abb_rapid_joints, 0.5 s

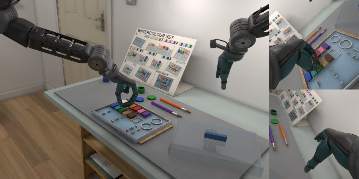R joints 3 84 -66 130 -14 -42 91, 287 -309 180, -1 0 -100, 99 14 -1, 96, tips 15 -12 123, 21 106 124, 4 106 125, -13 107 122. L joints -10 37 -66 111 -19 -42 42, 193 40 66, -1 0 -100, -75 66 1, 27, tips 15 -26 124, 23 -68 125, 6 -68 125, -10 -42 56. Torso joints 557. Base. Camera -618 -257 507, 87 28 -41, 32 -95 3
T_ROB_R: MoveAbsJ [3.0,84.0,-65.8,130.3,-13.7,-41.6,90.7], vmax, fine, tool0;
T_ROB_R: g_MoveTo 96.0;
T_ROB_R: Set_thumb [15.0,-12.0,123.1];
T_ROB_R: Set_index [21.1,105.6,124.2];
T_ROB_R: Set_middle [4.0,106.3,125.3];
T_ROB_R: Set_ring [-12.5,106.7,121.6];
T_ROB_L: MoveAbsJ [-9.6,37.5,-65.8,110.5,-19.0,-41.8,41.9], vmax, fine, tool0;
T_ROB_L: g_MoveTo 27.3;
T_ROB_L: Set_thumb [15.4,-26.0,124.4];
T_ROB_L: Set_index [23.4,-68.3,125.4];
T_ROB_L: Set_middle [6.1,-68.1,125.1];
T_ROB_L: Set_ring [-10.0,-42.3,55.7];
Set_torso [556.7];
Set_base [0.0,0.0,0.0];

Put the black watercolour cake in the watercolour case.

T_ROB_R: MoveAbsJ [3.0,83.9,-65.8,130.3,-13.7,-41.6,90.7], vmax, fine, tool0;
T_ROB_L: MoveAbsJ [-19.5,24.1,-64.1,104.7,-38.1,-49.3,53.9], vmax, fine, tool0;
T_ROB_L: g_MoveTo 12.3;
T_ROB_L: Set_thumb [16.5,-40.0,120.8];
T_ROB_L: Set_index [22.7,-61.7,123.8];
T_ROB_L: Set_middle [6.0,-61.7,122.7];
T_ROB_L: Set_ring [-9.9,-41.9,56.4];
Set_base [0.0,0.1,0.0];
